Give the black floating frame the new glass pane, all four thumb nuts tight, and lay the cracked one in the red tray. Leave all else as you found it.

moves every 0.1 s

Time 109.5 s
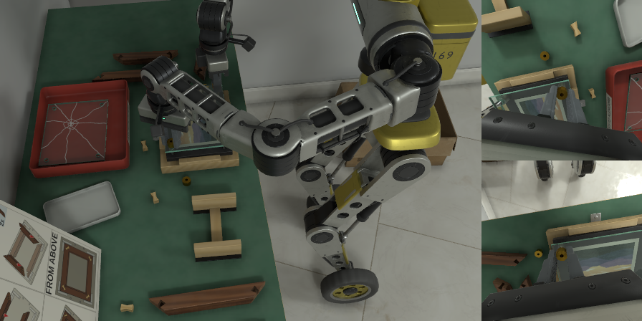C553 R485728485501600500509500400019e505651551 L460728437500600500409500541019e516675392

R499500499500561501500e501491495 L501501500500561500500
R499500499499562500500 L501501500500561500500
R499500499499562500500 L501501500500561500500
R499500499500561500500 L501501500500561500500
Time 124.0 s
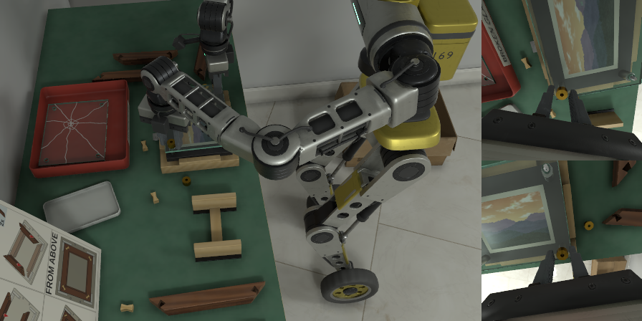C553 R485728485500600500470500595028e504658553 L460728437500600500598500481028e516680393

R500500500500439500500 L500500500500440500500
R500500500500443500472 L500500500500444500472
R500500500500464500500 L500500500500464500500
L500500500500486500500
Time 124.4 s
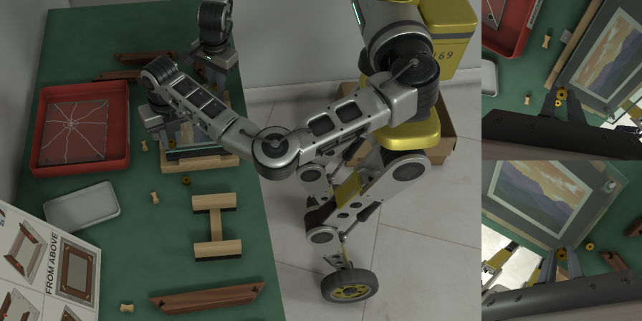C553 R485728485500600500419500558019e504660553 L460728437500600500591500542019e516682394

hold
R500500500500500500500
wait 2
R500500500500525500500e500495498 L500500500500525500500
R500500500500550500500 L500500500500550500500
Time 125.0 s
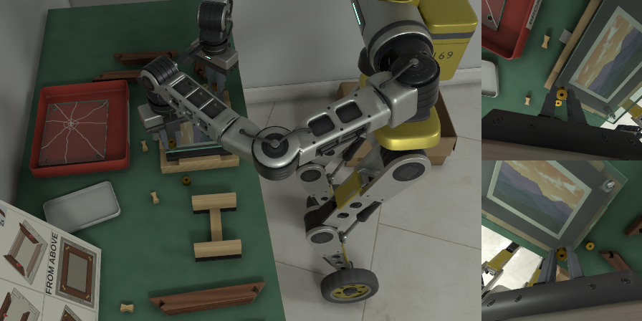C553 R485728485500600500426500567019e504659553 L460728437500600500595500532019e516682394

R500501500500560500500 L500500500500560500500
R500501500500560500500 L500500500500560500500
R500500500500560500500 L500500500500561500500
R500500500500560500500e500495498 L500500500500561500500
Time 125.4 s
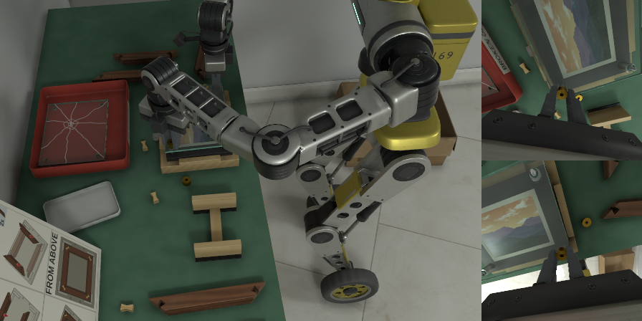C553 R485728485500600500494500600019e504658553 L460728437500600500590500457019e516680393

R500500499500561500500 L500500500500561500500
R500500499500561500500 L500500500500561500500
R500500499500561500500 L500500500500560500500
R500500499500561500500e500495497 L500500500500560500500
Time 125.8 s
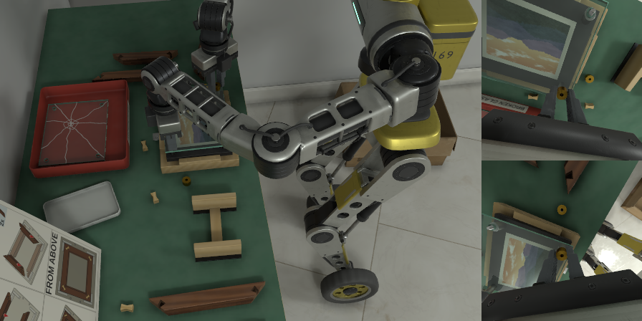C553 R485728485500600500581500559019e505657553 L460728437500600500512500401019e516678392

R500500499500561500500 L500500500499561500500
R500500499500561500500 L500500500499561500500
R500500499499560500500e501494499 L500500500500561500500
R499500499499560500500 L500500500500561500500
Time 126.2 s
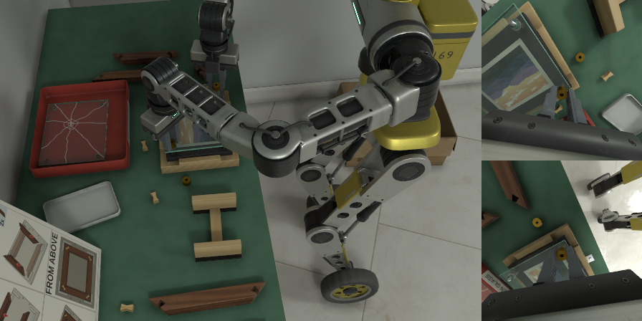C553 R485728485500600500599500485019e505654552 L460728437500600500439500421019e516676392

R499500499499561500500 L500500500500561500500
R499500499499561500500 L500500501500561500500
R499500499499561500500e500494496 L500500501500561500500
R499500499499561500500 L500500501500561500500
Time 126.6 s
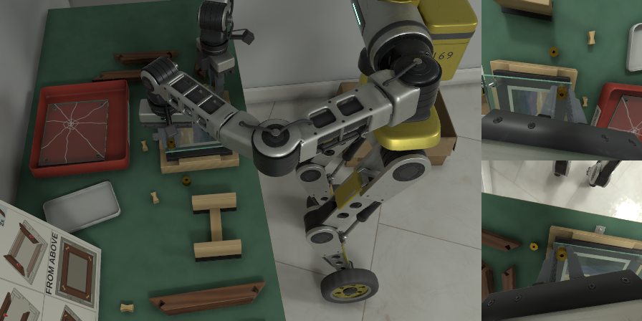C553 R485728485500600500551500414019e505652551 L460728437500600500400500498019e516675392

R499500499499561500500 L500500500500561500500
R499500499499561500500 L500500500500561500500
R499500500500561500500e501492496 L500500500500561500500
R499500500500561500500 L501500500500562500500
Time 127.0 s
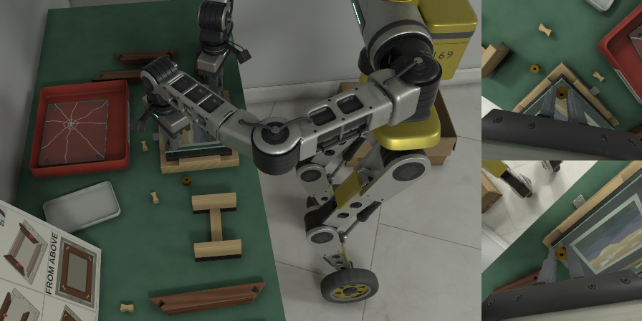C553 R485729485500600500455500410019e505649550 L460728437500600500444500583020e516674392

R500500500500562500500 L500500500500562500500
R500500499500558500514 L500500500500557500514
R500500498500537500500 L500500500500537500500
R499500499500515500500 L500500500500515500500
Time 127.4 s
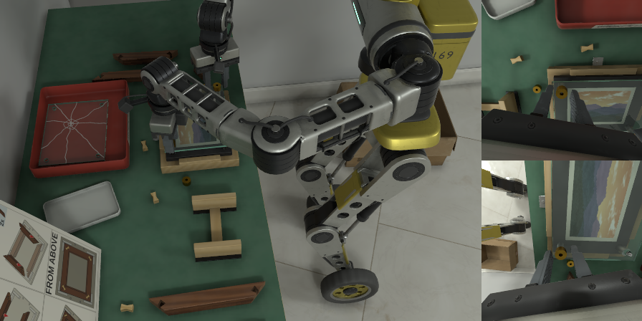C553 R485729485500600500407500462034e506647549 L460728437500600500512500599033e516673392

hold
hold
hold
R500493500 L500494500
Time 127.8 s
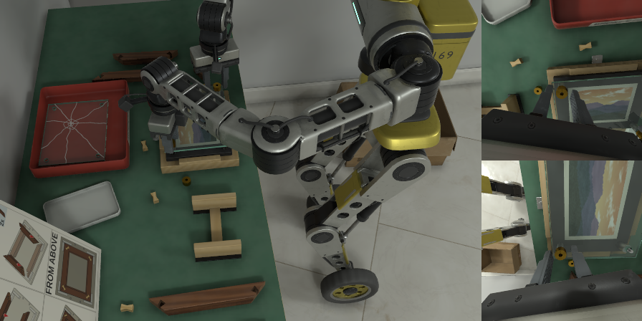C553 R485729485500600500405500468034e506647549 L460728437500600500518500598034e516673392

R500486500500499500500 L500488500
R500483502500496500500 L500483499500498501500
R499485504500491500500 L501483497500493500500
R497492508500477500500 L503490494500482500500
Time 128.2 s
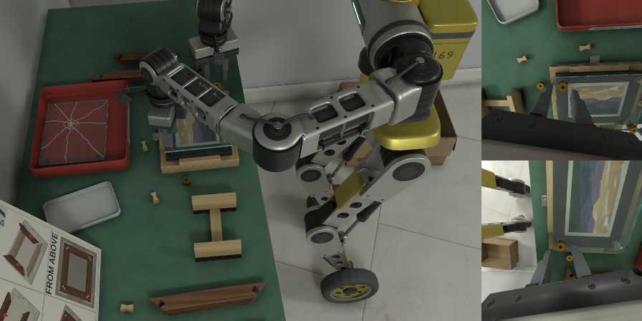C553 R485722486500600500409500458034e507644550 L460722436500600500510500599034e516670391

R495500512500463500500e502503511 L504498492500470500500
R494505515500453500500 L505504489500459500500
R494505516500447500500 L506505487500452500500
R494505516500444500500 L506504486500448500500
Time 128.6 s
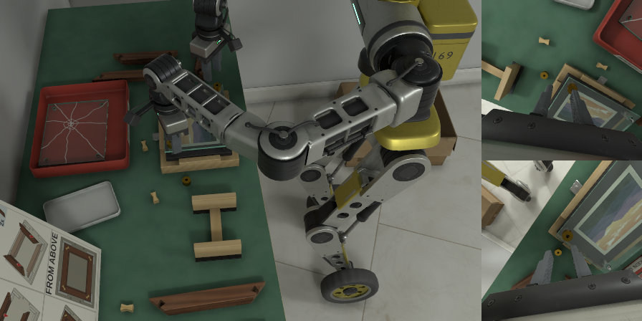C553 R483723491500600500449500414034e508647556 L462723432500600500459500591034e518671387

R493505515500443500500 L507505487501447500500
R493505513500443500500 L507506487501448500500
R494505512500444500500e502506510 L506506487500448500500
R494506511500444501500 L506506488500447500500
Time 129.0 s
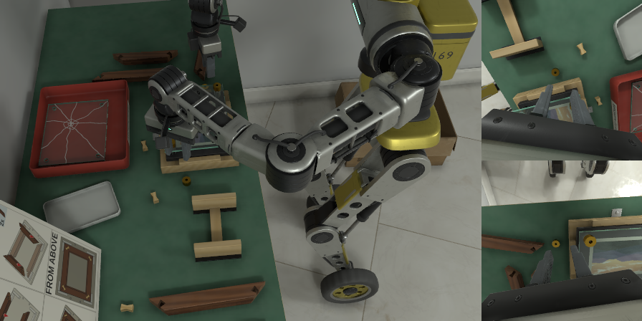C553 R479725498500600500539500408034e508651561 L465725426499600500404500528034e522673382

R494508509500444501500 L506508489500448500500
R494509507501446500500 L506510489500451500500
R495510505500450500500 L505512491500456500500
R497513503500463500500 L504515494500469500500
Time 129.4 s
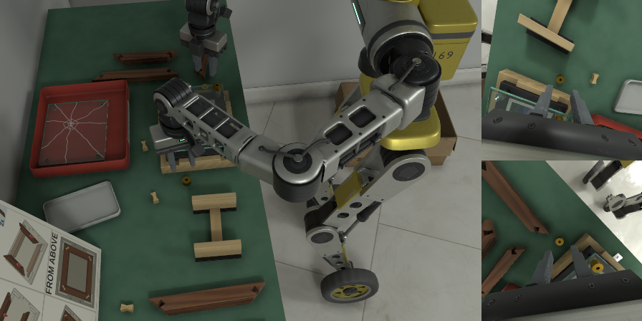C553 R477730501500600500591500459034e508655563 L467730421500600500408499461034e525676378

R498516501500477500500 L502516497500482500500
R499513499500489500500 L501513499500491500500
R500508499500496500500 L500508500
R500503499
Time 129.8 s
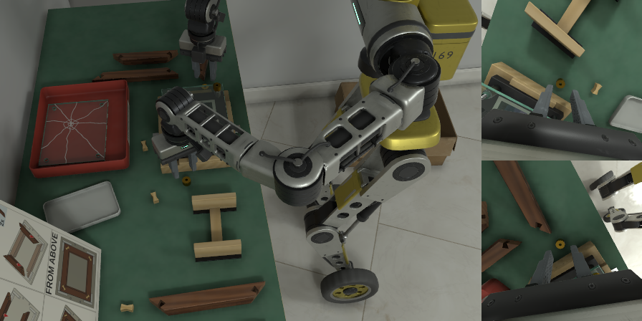C553 R477734501500600500596500473034e508658563 L468734421500600500413499450034e525678378

hold
hold
hold
R500503500 L500502501
R499506501 L501506501
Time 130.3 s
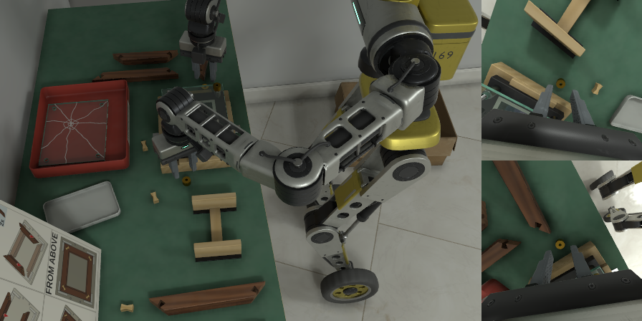C553 R477735501500600500596500473034e507659563 L468735421499600500413499451034e525678378

R498514501 L501514501
R498520501 L501520501501500499500
R499522501e498507496 L500522501
R500520500 L500520501
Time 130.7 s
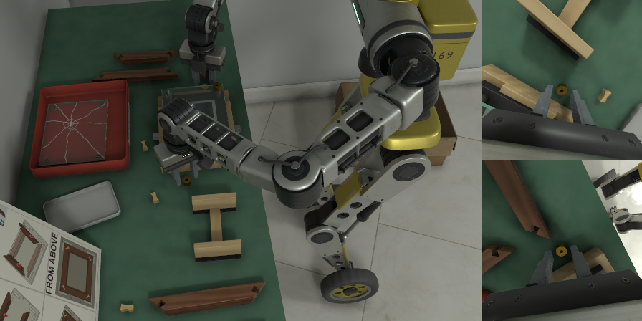C553 R476743501500600500596500473034e507662561 L468743422501600500413501451034e526682379

R500513500 L500513500
R500506501 L500506500
L500502500
R500500500
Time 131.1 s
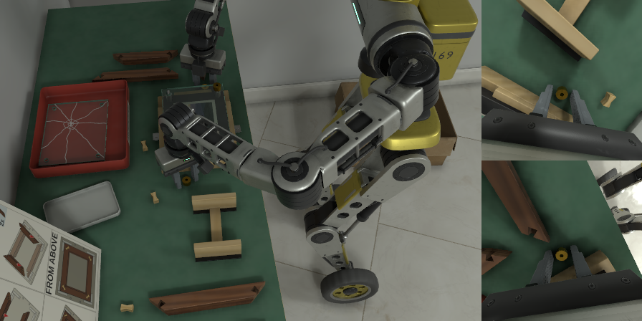C553 R476746501500600500596500473034e506664561 L468746422500600500413501451034e526683379

hold
R500500500500500500466 L500500500500500500466
hold
hold
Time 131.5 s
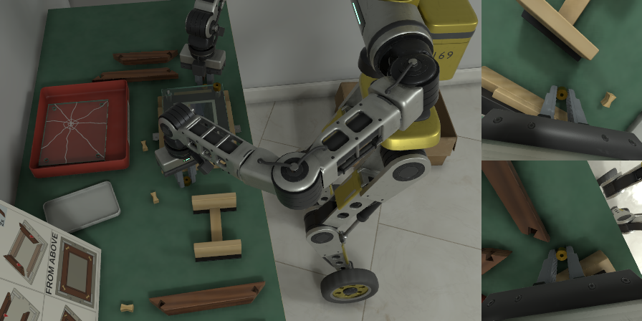C553 R476746501500600500596500473019e506664561 L468746422500600500413500451019e526683379

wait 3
R500496500 L500495499
R500490501 L501489498
R499478503500499500500 L501476494500498501500
R498468506500496500500 L503467491500495500500
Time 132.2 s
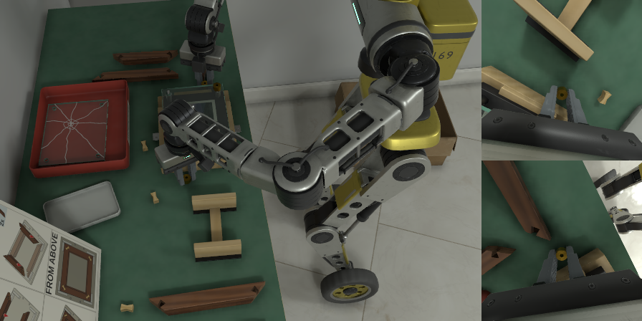C553 R476741502500600500596500474019e507661562 L468741421500600500413500450019e526681378

R494465503500486500500 L507466493500483500500
R491469498500474500500 L511473498500469500500
R486477492500461500500 L514480504500455499500
R484483488500451500500 L516485510500447499500
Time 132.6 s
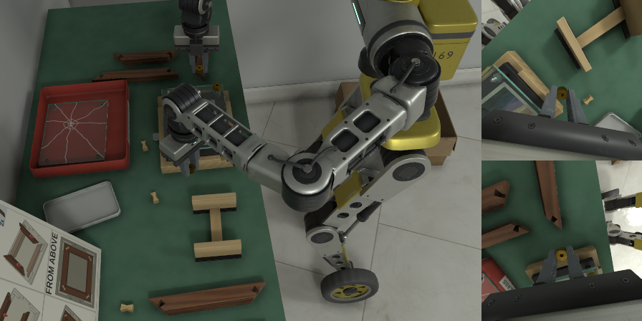C553 R472728501500600500600500509019e508657562 L473729420500600500441500419019e528677374

R483487484501446500500 L516488514500443500500
R483489482501445500500 L516489517500441500500
R482491480500444500500 L517490519500441499500
R482492480499444501500e493500474 L517491520501441499500
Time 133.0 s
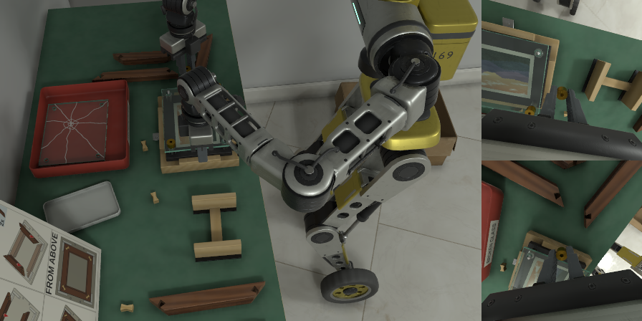C553 R465723494501600500562499578019e504658553 L480724426500600500522500402019e528677374

R483493480500444501500 L517492520500441500500
R483493480500445501500 L516493520500441500500
R483496480500447500500 L516495520500442500500e494500507
R485499482500451500500 L515498519501445500500e495500506
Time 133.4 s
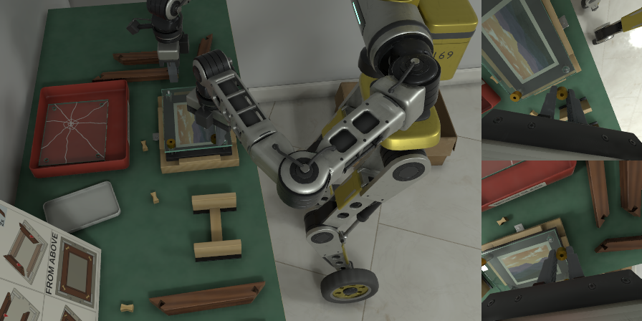C553 R458721485500600500487500599019e502659541 L487721435500600500588500453019e527678376

R489505486500464501500 L513502516501454500500
R493510491500478501500 L509507513501466499500
R497511495500489500500 L505510509500481499500
R499507498 L501510505500492500500
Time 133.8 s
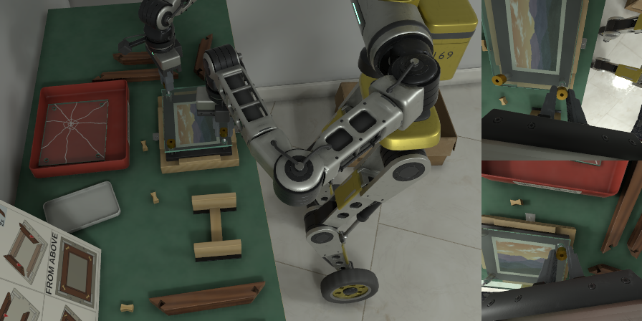C553 R454723481500600500452500588019e502662535 L491722440500600500600500500019e525680378

L500506502
R500501500
L500500500
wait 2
R501500500 L500500499
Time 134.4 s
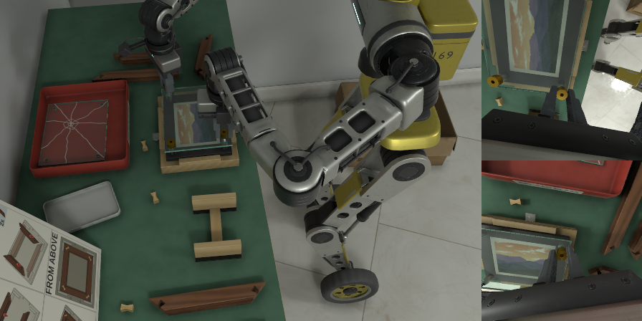C553 R454725481500600500451500587019e502662534 L491725441500600500600500504019e525681379

hold
R501500501500499500500 L500500499
R500501501 L500501499
R500503500 L500503499
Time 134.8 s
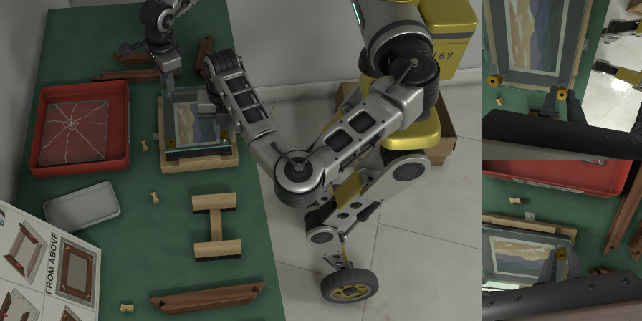C553 R454725481500600500451500587019e502662535 L491725441500600500600500504019e526681378

R500505500 L500505499
R500507500 L500507500
R500508500 L500508500
R500506500 L500506500
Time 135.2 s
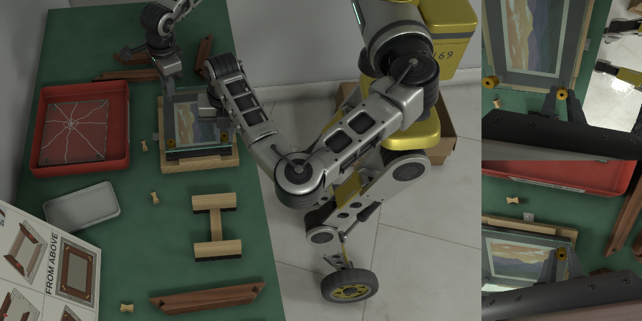C553 R454728481500600500450500587019e502664535 L491728441500600500600500504019e526682378

R500504500 L500504500
hold
hold
hold
R500503500500525500500 L500502499499524500500
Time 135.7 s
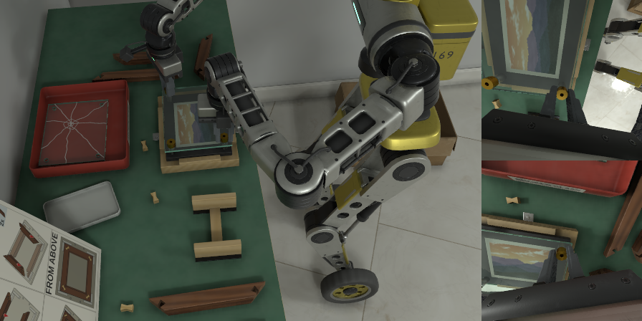C553 R454728481500600500451500587019e502664535 L491728441500600500600500504019e526682378

R500502500500549500500 L499502499499549500500
R501502500500560500500 L499502500499560500500
R501502499500561500500 L499502500499561500500
R501502499500561500500 L499502500500562500500
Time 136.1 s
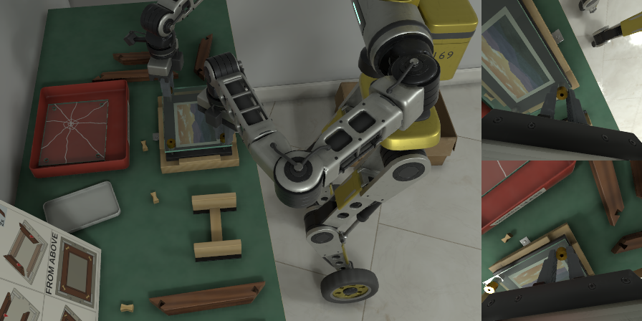C553 R454728481500600500527500596019e502664535 L491728441500600500574500432019e526681378

R501502499500561500500 L499502500500562500500
R500502499500561500500e500495497 L499502500500561500500
R500502499500561500500 L499502501500561500500
R500502499500562500500 L499502501500561500500
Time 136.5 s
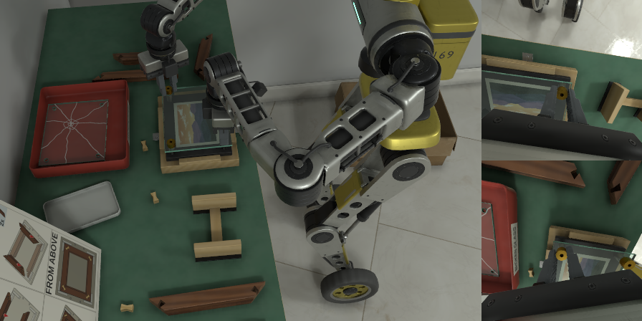C553 R454728481500600501587500550019e502662534 L491728441500600500505500400019e525679378

R500502499499561500500 L499501501500562500500
R500502499499561500500 L499501501500562501500
R500502499499561500500 L500501501500561501500
R500502499500561500500 L500501501500561500500
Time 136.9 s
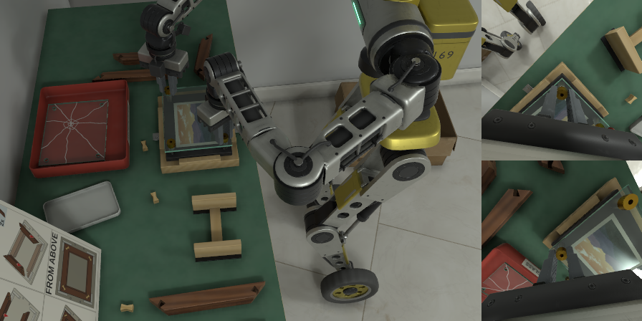C553 R454728481500600500593500464019e502661534 L491728441500600500425500434019e525678378

R500501499500561500500 L500501502500561500500
R500501499499561500500 L500501501500561500500e499495500
R499501499499561500500e500494497 L501501501500561500500
R499501499500561500500 L501501501500561500500
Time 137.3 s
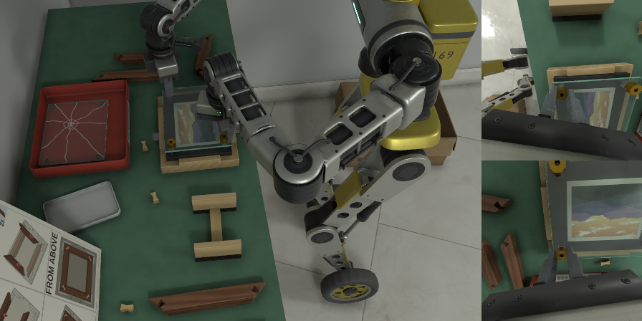C553 R454728481500600500519500402019e502659533 L491728441500600500404500528019e525676378

R499501499500561500500 L501501501500561500500
R499501500500561500500 L501501501500561500500
R500501500500561500500 L501501500500561500500
R500501500500561500500 L501501500500561500500
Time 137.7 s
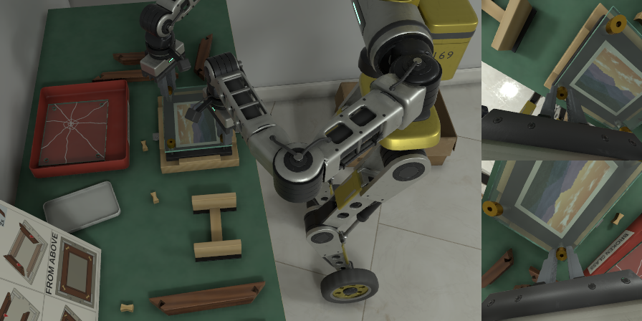C553 R454728481500600500436500424019e502658532 L491728441500600500461500592019e525675378

R500501500500561500500 L501500500500561500500
R500501500500560500500 L501500500500561500500
R500501500500556500510 L501500499500557500510e500493499
R500501500500536500509 L501500499500536500509
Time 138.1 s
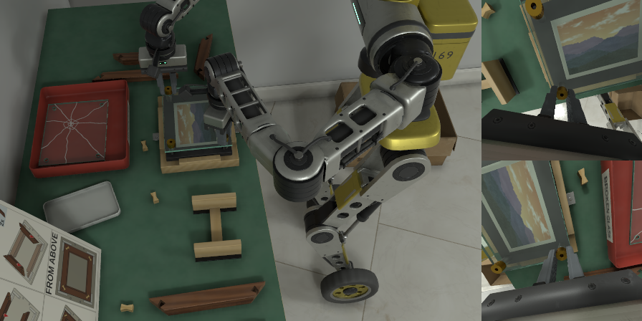C553 R454728481500600500400500500019e503656532 L491728441500600500546500589019e525673377

R500501500500514500500 L501500500500514500500
L500500500
R500499500500496500500 L500500500500496500500
R500499500500475500500 L500500500500475500500
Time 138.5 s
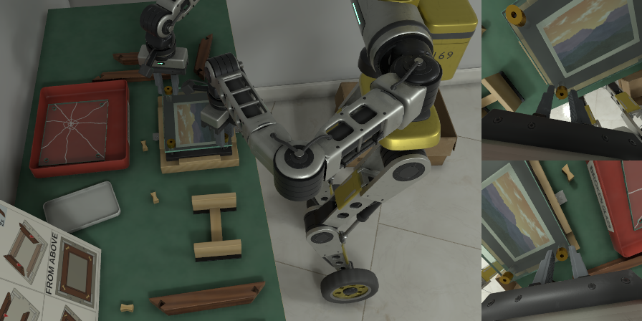C553 R454728481500600500401500512028e503656532 L491728441500600500556500583028e525673377

R500500500500453500500 L500500500500452500500
R500500500500442500500 L499500500500441500500
R500500501500439500500 L499500500500440500500
R500500500500439500500 L500500500500440500500
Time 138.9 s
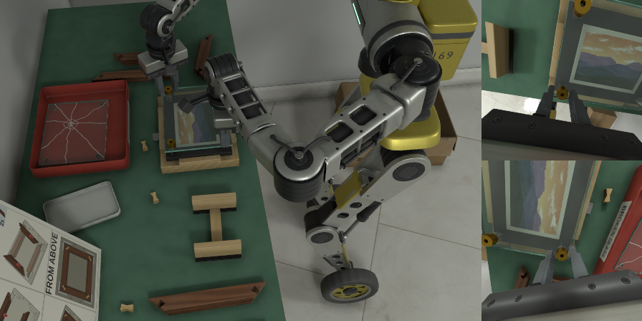C553 R454728481500600500422500438028e502658533 L491728441500600500481500598028e525674377

R500500500500439500500 L500500500500439500500
R500500500500439500500e500502501 L500500500500439500500
R500501500500439500500 L500500500500439500500
R500500500500439500500 L500500501500439500500
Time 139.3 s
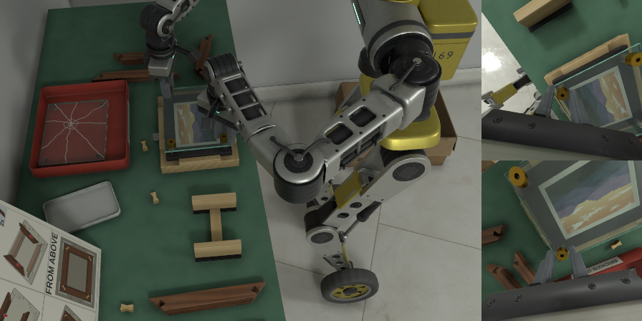C553 R454728481500600500500500400028e502659533 L491728441500600500411500546028e525675377

R500500500500440500500 L500500501501439500500
R500500500499440500500 L500500500501440500500
R500500500500439500500 L500500499500440500500e500500500
R500500500500439500500 L499500500500439500500
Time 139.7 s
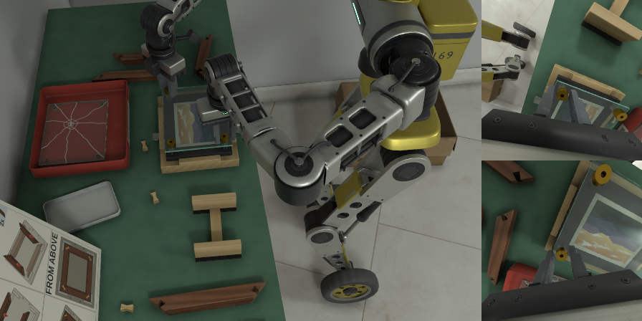C553 R454728481500600500578500437028e502661534 L491728441500600500408500461028e525677377

R500500500500439500500 L499500501500439500500
R500500500500440500500 L500500500500439500500
R500500500500440500500 L500500500500439500500
R500500500500439500500e500499500 L500500500500440500500
